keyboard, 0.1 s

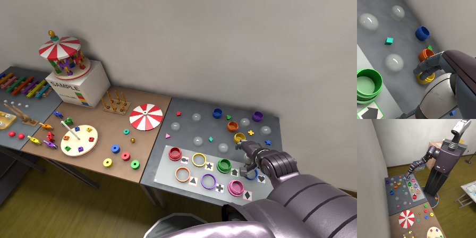R 236 598 252, 1 100 2, -9 -1 100, 67, tips 13 -1 105, 20 79 105, 5 79 106, -8 34 55, -18 33 50. Base. Head -20 54. Camera 679, 0 81 58, 100 0 0

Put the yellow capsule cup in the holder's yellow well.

> d4 w14 e4 x1
